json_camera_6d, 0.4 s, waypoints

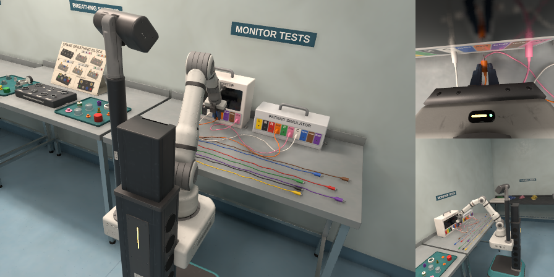R 53 -118 1657, 11 63 76, 90 26 -35, 13. Base. Camera 1557, 7 -88 -47
{"arm": {"position": [0.053, -0.118, 1.657], "rotation": [0.420, -0.728, 0.542, 0.900, 0.259, -0.350], "gripper": 0.013}, "base": [0.000, 0.000, 0.000]}

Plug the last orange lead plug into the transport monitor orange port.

{"arm": {"position": [0.059, -0.122, 1.666], "rotation": [0.419, -0.728, 0.543, 0.901, 0.258, -0.349], "gripper": 0.000}, "base": [0.000, 0.000, 0.000]}
